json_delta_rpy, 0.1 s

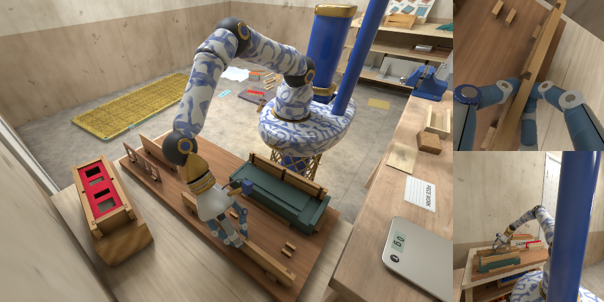R 627 166 64, 0 64 -77, 100 -1 0, 4, tips 0 -19 146, 5 3 146, -5 3 146. Base. Camera 824 308 544, -57 -50 -65, -65 76 -1

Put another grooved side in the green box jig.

{"arm": {"position": {"x": 0.2, "y": 0.1, "z": 8.5}, "grip": 0.16}}
